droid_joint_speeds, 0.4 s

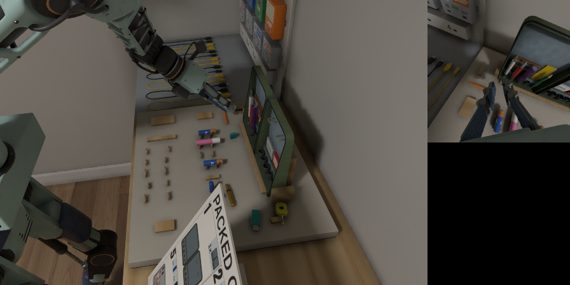R joints 17 54 58 121 57 -54 84, 569 221 97, 67 6 -74, 47 -80 37, 20. Torso joints 409. Base. Camera 449 -481 618, 8 73 -68, 99 -15 -4

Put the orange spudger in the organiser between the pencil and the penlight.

[-0.13, 0.05, 0.06, -0.66, 1.44, 0.10, -1.96, 0.86, -0.001, 0.000, 0.000, 0.000]
